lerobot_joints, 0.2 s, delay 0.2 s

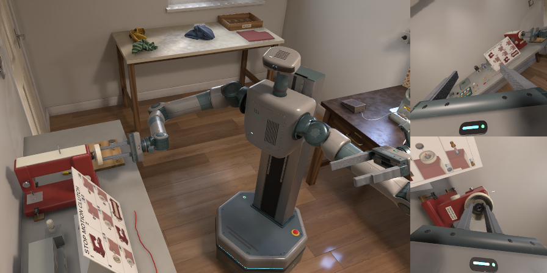R joints 56 50 -60 116 -17 -81 17, 764 -384 204, 92 -39 0, -19 -44 88, 33. L joints 36 80 27 103 -66 77 -32, 488 509 513, 81 -55 -22, -59 -70 -40, 128. Torso joints 584. Base. Camera 1283 721 1149, -58 -56 -59, -71 71 3
{"right_j1.pos": 55.8, "right_j2.pos": 50.3, "right_j3.pos": -59.6, "right_j4.pos": 116.2, "right_j5.pos": -16.6, "right_j6.pos": -81.4, "right_j7.pos": 17.0, "right_grip.pos": 26, "left_j1.pos": 35.9, "left_j2.pos": 79.9, "left_j3.pos": 27.4, "left_j4.pos": 102.6, "left_j5.pos": -66.5, "left_j6.pos": 77.2, "left_j7.pos": -31.8, "left_grip.pos": 100, "t1.pos": 584.0, "forward.pos": 0.0, "left.pos": 0.0, "turn_left.pos": 0.0}

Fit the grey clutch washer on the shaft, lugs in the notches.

{"right_j1.pos": 55.1, "right_j2.pos": 50.3, "right_j3.pos": -59.1, "right_j4.pos": 117.8, "right_j5.pos": -16.8, "right_j6.pos": -82.5, "right_j7.pos": 17.8, "right_grip.pos": 0, "left_j1.pos": 35.8, "left_j2.pos": 79.8, "left_j3.pos": 27.6, "left_j4.pos": 102.7, "left_j5.pos": -66.5, "left_j6.pos": 77.4, "left_j7.pos": -31.7, "left_grip.pos": 100, "t1.pos": 583.9, "forward.pos": 0.3, "left.pos": -0.1, "turn_left.pos": 0.0}
